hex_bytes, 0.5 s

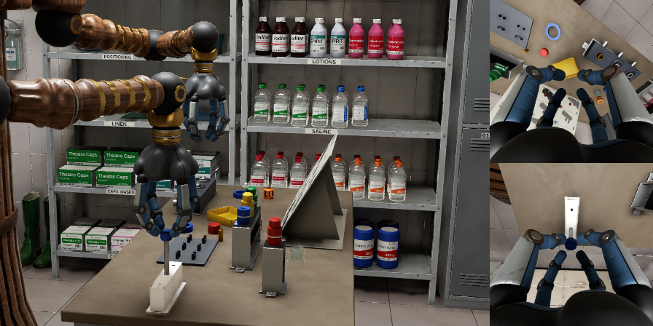R -158 437 1409, 0 100 0, 63 0 -78, 35, tips 0 -27 179, 28 0 179, 0 28 179, -28 0 179. L -114 342 1992, 0 100 0, -91 0 41, 40, tips 0 30 179, 30 0 178, 0 -30 178, -30 0 179. Base. Camera 601, 0 21 98, 100 -1 0

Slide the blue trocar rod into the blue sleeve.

8007FC875800800800D448008218007EF7FE7FE8007E37FF81A800801800800800800800800CB2800800800800800800800800800800800800800800800
